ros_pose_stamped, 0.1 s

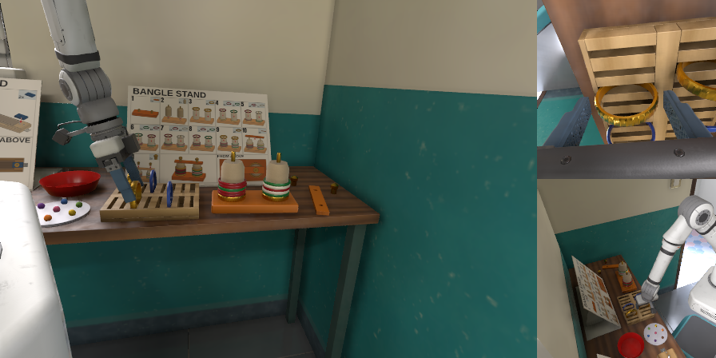R 345 345 60, 27 -15 -95, 48 88 -1, 77. Base. Camera 164 -290 302, 64 70 -32, 75 -66 7
pose: {position: {x: 0.3450, y: 0.3447, z: 0.0604}, orientation: {x: 0.245, y: 0.957, z: -0.042, w: 0.151}}
gripper: {position: 0.0771}
base: {forward: 0.0000, left: 0.0000, turn_left: 0.000}

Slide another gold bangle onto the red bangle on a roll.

pose: {position: {x: 0.3452, y: 0.3448, z: 0.0483}, orientation: {x: 0.245, y: 0.957, z: -0.041, w: 0.152}}
base: {forward: -0.0002, left: 0.0001, turn_left: 0.000}
